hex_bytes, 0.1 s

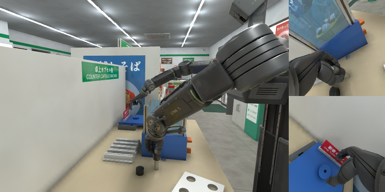R -59 262 1133, -1 100 0, -99 -1 16, 58, tips 13 4 105, 19 74 105, 5 75 105, -8 33 56, -18 33 50. L 54 317 581, 0 100 0, 11 0 -99, 24, tips 13 -21 104, 18 -58 105, 3 -58 105, -11 -54 102, -23 -56 92. Base. Camera 1142, 0 14 99, 100 -1 0

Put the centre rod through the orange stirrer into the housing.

8008008008008008004678008008008008008008008008008008008008008008008007FE7F3800800800E7B8037E97F98008137FE8008127FD800800800800800800800800800
